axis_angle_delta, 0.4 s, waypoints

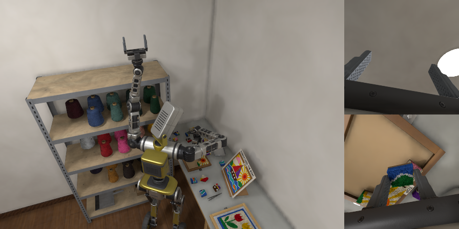R 434 -192 90, 1 0 -100, 100 -9 1, 45. L 110 142 1155, -8 -5 100, -58 82 -1, 110. Base. Camera -975 -481 1473, 77 29 -58, 33 -94 -3

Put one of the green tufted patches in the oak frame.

right position: -11.1 -2.4 -0.3; rotation: 0.00 0.03 1.00 28.5; gripper: 4.1
left position: 0.0 0.0 0.0; rotation: -0.08 -0.20 0.98 0.1
base: 0.0 0.0 0.0
